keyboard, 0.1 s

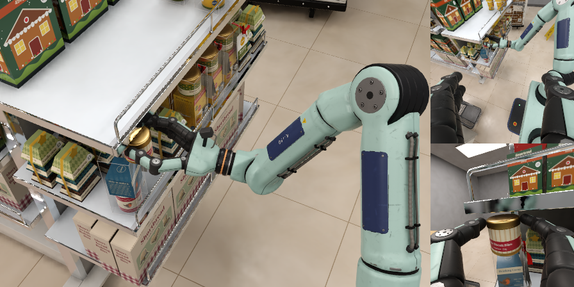R -166 800 710, -97 -14 21, 19 16 97, 89, tips 0 -44 177, 15 45 178, -15 90 178. L -65 534 187, 3 64 76, 100 2 -6, 152, tips 0 92 177, 15 -91 178, -15 -91 178. Camera 1076, 0 75 66, 100 0 0

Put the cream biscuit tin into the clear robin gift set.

R> a10 w2 x3
